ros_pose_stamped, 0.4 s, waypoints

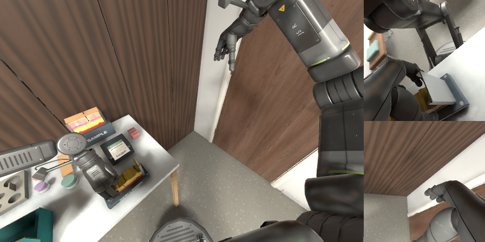R 524 -294 1282, 0 0 -100, 100 0 0, 96, tips 15 -12 123, 21 106 124, 4 106 125, -13 107 122, -28 104 102. L 314 212 919, 13 -3 -99, 85 51 10, 57, tips 14 -11 124, 23 -83 125, 6 -83 125, -10 -40 59, -22 -40 54. Base. Camera 80 -20 1435, 71 -18 -68, -24 -97 0
right_pose: {position: {x: 0.5241, y: -0.2944, z: 1.2824}, orientation: {x: -0.707, y: -0.707, z: 0.000, w: 0.001}}
right_gripper: {position: 0.0960}
right_thumb: {thumb_x: 0.0149, thumb_y: -0.0120, thumb_z: 0.1231}
right_index: {index_x: 0.0211, index_y: 0.1056, index_z: 0.1242}
right_middle: {middle_x: 0.0039, middle_y: 0.1063, middle_z: 0.1253}
right_ring: {ring_x: -0.0125, ring_y: 0.1067, ring_z: 0.1216}
right_little: {little_x: -0.0281, little_y: 0.1044, little_z: 0.1022}
left_pose: {position: {x: 0.3137, y: 0.2119, z: 0.9194}, orientation: {x: 0.494, y: 0.866, z: 0.018, w: 0.067}}
left_gripper: {position: 0.0570}
left_thumb: {thumb_x: 0.0142, thumb_y: -0.0112, thumb_z: 0.1242}
left_index: {index_x: 0.0235, index_y: -0.0834, index_z: 0.1254}
left_middle: {middle_x: 0.0061, middle_y: -0.0829, middle_z: 0.1255}
left_ring: {ring_x: -0.0097, ring_y: -0.0405, ring_z: 0.0590}
left_little: {little_x: -0.0220, little_y: -0.0400, little_z: 0.0543}
base: {forward: 0.0000, left: 0.0000, turn_left: 0.000}

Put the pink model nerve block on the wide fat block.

right_pose: {position: {x: 0.5235, y: -0.2947, z: 1.2826}, orientation: {x: -0.707, y: -0.707, z: 0.000, w: 0.001}}
left_pose: {position: {x: 0.3294, y: 0.2247, z: 0.9896}, orientation: {x: 0.444, y: 0.893, z: 0.018, w: 0.067}}
left_gripper: {position: 0.0665}
left_thumb: {thumb_x: 0.0154, thumb_y: -0.0058, thumb_z: 0.1242}
left_index: {index_x: 0.0235, index_y: -0.0864, index_z: 0.1254}
left_middle: {middle_x: 0.0061, middle_y: -0.0869, middle_z: 0.1255}
left_ring: {ring_x: -0.0097, ring_y: -0.0415, ring_z: 0.0640}
left_little: {little_x: -0.0210, little_y: -0.0390, little_z: 0.0583}
